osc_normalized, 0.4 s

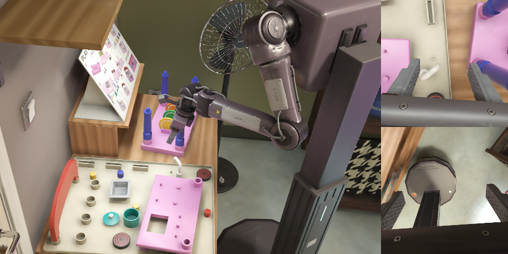R 410 -170 1220, 0 0 -100, 0 -100 0, 110. L 296 369 948, 24 18 -95, 73 -68 5, 64. Base. Camera -754 1027 1995, 64 -45 -63, -53 -85 7

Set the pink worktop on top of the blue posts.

[0.000, 0.000, 0.000, 0.000, 0.000, 0.000, -1.00, -0.266, 0.123, -0.158, 0.065, 0.121, -0.424, -1.00, 0.000, 0.000, 0.000]
